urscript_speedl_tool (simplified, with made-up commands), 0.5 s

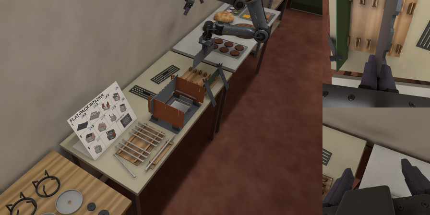R 200 1045 2251, -39 92 3, 6 0 100, 94. L 319 1160 1797, -4 100 -1, -83 -3 55, 7. Base. Camera 1389, 0 69 72, 100 0 0

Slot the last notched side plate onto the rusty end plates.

right: speedl(in_tool([0.000, 0.000, 0.000, 0.00, 0.00, 0.00]), a=5)
right: rq_move(0)
left: speedl(in_tool([0.209, 0.020, -0.086, -0.11, 0.26, 0.00]), a=5)
left: rq_move(254)
set_base([0.000, 0.000, 0.000])
